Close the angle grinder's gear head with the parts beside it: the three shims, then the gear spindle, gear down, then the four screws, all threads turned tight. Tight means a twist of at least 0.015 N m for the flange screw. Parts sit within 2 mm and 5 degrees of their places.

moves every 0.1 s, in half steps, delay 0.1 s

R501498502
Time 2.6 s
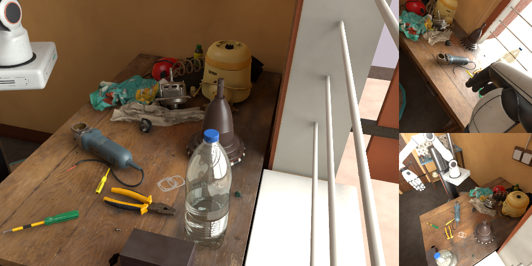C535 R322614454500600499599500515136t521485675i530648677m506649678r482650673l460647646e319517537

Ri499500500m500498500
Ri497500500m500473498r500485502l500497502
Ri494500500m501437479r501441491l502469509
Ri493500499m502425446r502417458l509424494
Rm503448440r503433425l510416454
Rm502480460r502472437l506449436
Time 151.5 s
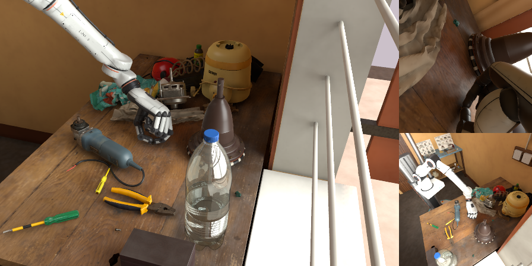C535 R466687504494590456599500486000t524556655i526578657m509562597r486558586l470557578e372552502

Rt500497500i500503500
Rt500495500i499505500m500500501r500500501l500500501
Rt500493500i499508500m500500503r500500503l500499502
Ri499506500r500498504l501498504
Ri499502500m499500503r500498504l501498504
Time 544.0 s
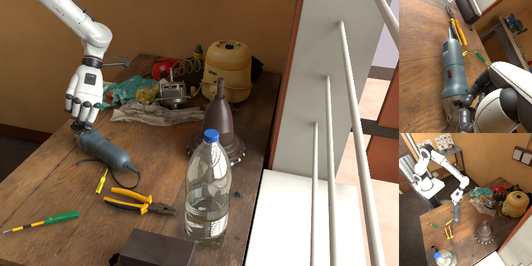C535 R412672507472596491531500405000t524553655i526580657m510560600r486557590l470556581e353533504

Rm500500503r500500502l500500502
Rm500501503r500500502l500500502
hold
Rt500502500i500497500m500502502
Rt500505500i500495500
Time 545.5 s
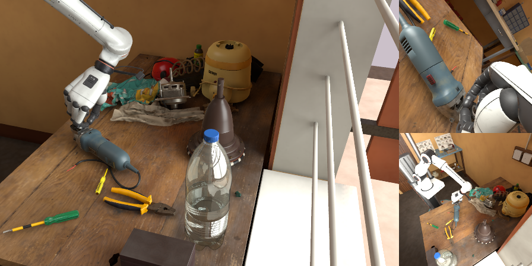C535 R411672507474596512456499410000t524556655i526577657m510562596r486558586l470557578e366543499

Rm500500496r500501496l500501497
Rt501505497i501495497
R499498498500498500500t500502499i500498499m500500501r500500501l500500501
R499498498500492500500t500499500i500501500m500500503r500500503
R500498500500468498500
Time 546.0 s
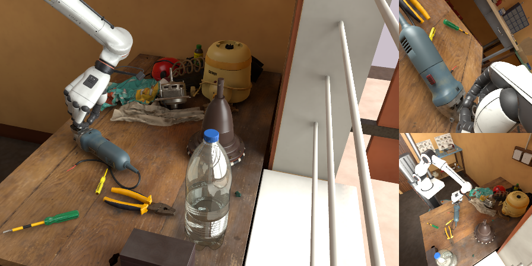C535 R411672507473596511459499409000t524555655i526577657m510562594r486558584l469558576e366543500

R500498500500440498500t500498500i500502500r500500501
R500498502500424500500t500498500i500503500m500500502r500499501l501499501
R499498504500420500500m500500503r500500503l501498504
R497498503500420500500m499502505r500499506l500498505
R498498501500422500500m499502505r499500506l500499505
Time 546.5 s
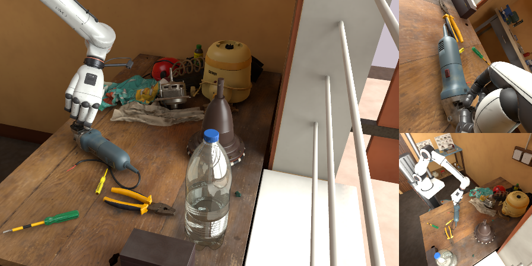C535 R412672507471595493525500403000t524553655i526581657m509562599r486557589l470556580e356535504

R498498501500450498500m500500503r499500503
Ri500499499m500500503r500500502l501500502
Rm500500503
Rl500500501
Rt500503500i500498500m500499502r500500501l500500501
Rt500505500i500495500
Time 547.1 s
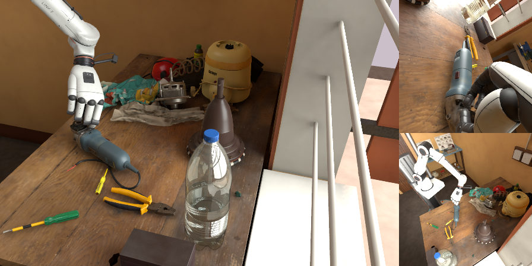C535 R412672507474596487545500411000t524553655i526580657m509563604r486557593l470556584e352532504

R499498498500506500500t500505500
R499498496500532500500t500500499i500498500
R499500494500562500500t501502498i501498498r500500499l500500499
R499500494500576500500t501504497i501496497m500500496r500500496l501500496
R499498496500580500500t501506497i501495497
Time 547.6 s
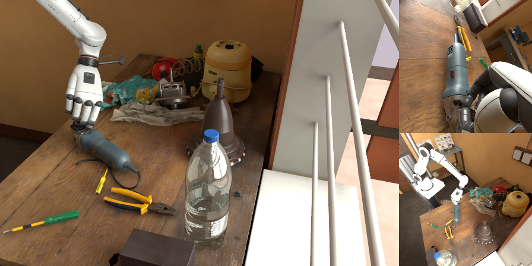C535 R411672507472596495515500401000t524556655i527577657m509562605r486557593l470556584e358537504

R499498496500582500500m500500495r500500496l501501496
R497498495501576502500m500500495r500500496l501501496
R497498495501548502500r500500496
Rm500500496r500501496l500501497
R499500498500502500500m500500496r499501496l500501497
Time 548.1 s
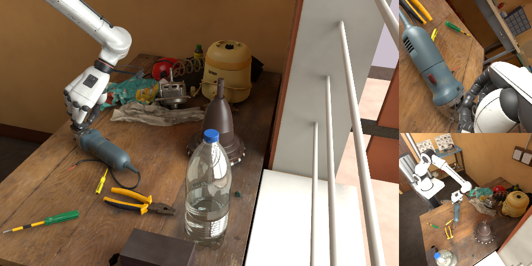C535 R411672507474596512457499410000t524556655i526577657m509562597r486557586l470557578e366543499

hold
Rm500500496r499501496l500501497
Rt501505498i501496498r500501498
Rt500502499i500498499m500501500r500501500l501500500
R499498498502494500500t500499500i500501500m500500503r500499502l500499502
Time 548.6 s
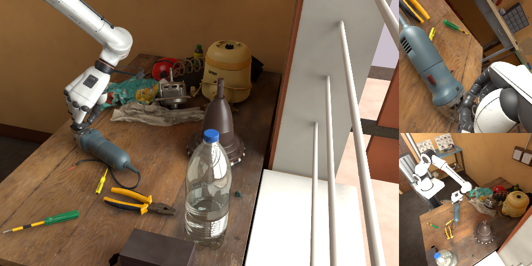C535 R411672507474596512457499410000t524556655i527577657m509562591r486558581l469558573e366543499

R500500498502468500500
R500498500500438500500t500498500i500502500l500500501
R497498503500424500500
R499498504500418498500m500500503r500500502l501500502
R499498504500420498500i499501500m500498505r500498504l501498505
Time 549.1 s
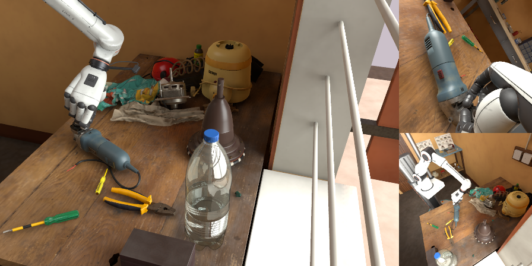C535 R411672507470595500502500400000t524554655i526579657m509562594r486557583l469558575e359537504

R497496503499424498500m500498505r500500503l501498506
R498496501499450498500m500499505r500500503l500499506
R498498500500482498500r500500503l500500503
Rm499500503r500500503l500500503
R499498498500500500500m499501503r500500503l501500502
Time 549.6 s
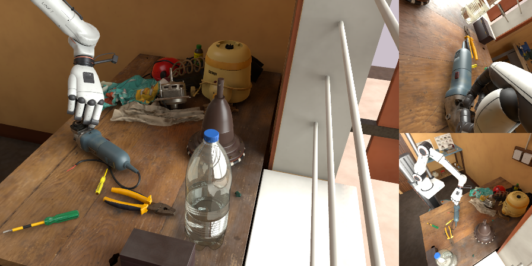C535 R412672507474596487546500411000t524554655i526580657m509560602r486556589l469556583e352532504

Rr500500503
hold
Rt500502500i500497500m500502502r500501502
R498500500500502500500t500505500i501495500
R499500498500508500500i501494500
R499498496500532498500t500504500
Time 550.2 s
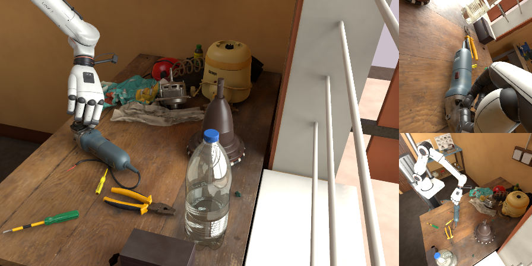C535 R412672507474596487544500410000t524556655i526578657m509562605r486557594l470556585e352533504

R499498494500560498500t500501499i500498498r500500499l500500499
R499500496500576500500t501504497i501496496m500500496r500500496l500500497
R499500496500580502500t501505496i501494496r500500496l501500496
R497498495501582502500m500500495r500500496l501501496
R497498493502576500500t501506497m500500495r500500496l501501496
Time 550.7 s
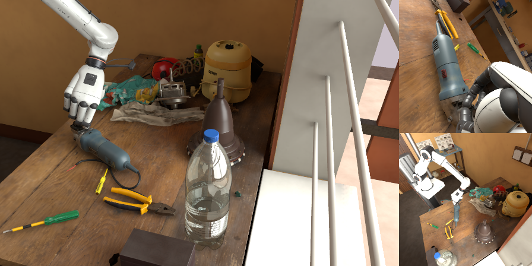C535 R412672507472596504484499401000t524556655i526577657m509562602r486557590l470556581e363541502

R497498495502548500500r500500496l501501497
Rm500500496r500501496l500501497
R498498500500502500500m500500496r500501496l500501497
R498498500500500500500
Rt501505497i501495497m500500497r499501497l500500498
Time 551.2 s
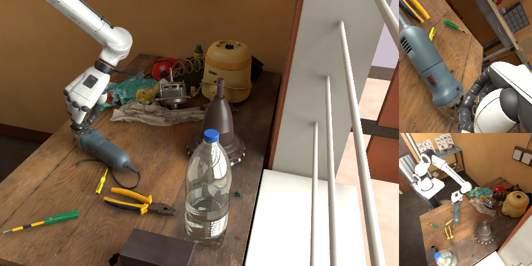C535 R411672507474596512456500410000t524556655i526577657m509562594r487558584l470558576e366543499

R499498498500498500500t500502499i500498499m500500501r499500500l501500500
R498498500500492500500t500499500i500501500m500500502r500500502l500500502
R500498500500468500500
R500498500500438500500t500497500i500502500
R498498501500424500500t500498500i500502500m500500502r500500502l501499501
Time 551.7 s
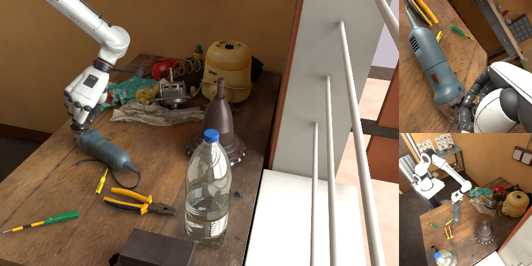C535 R412672507471596506480500402000t524554655i526579657m509562595r486558585l469558577e363541502

R499498504500422500500m500499505r500499503l501498504
R499498504500420500500m500500507r499501505l501498504
R498498501500422498500m500500507r499501505l501498504
R496498501500448498500m500500503r500500503l500500503
Rm500500503r500500503l500500502
